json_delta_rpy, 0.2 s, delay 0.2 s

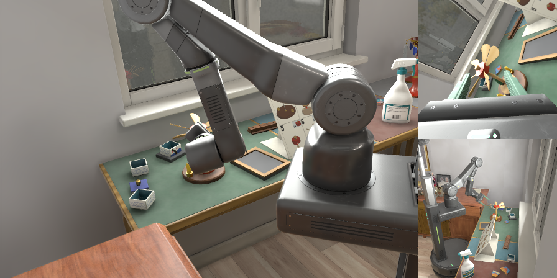R 419 -133 193, 32 -92 -23, -68 -6 -73, 68. Base. Camera 30 753 645, 36 -83 -43, -93 -36 -9

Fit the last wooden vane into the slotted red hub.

{"arm": {"position": {"x": 0.6, "y": -3.3, "z": 2.1}, "rotation": {"roll": 3.6, "pitch": 3.8, "yaw": -6.6}, "grip": 0.84}}
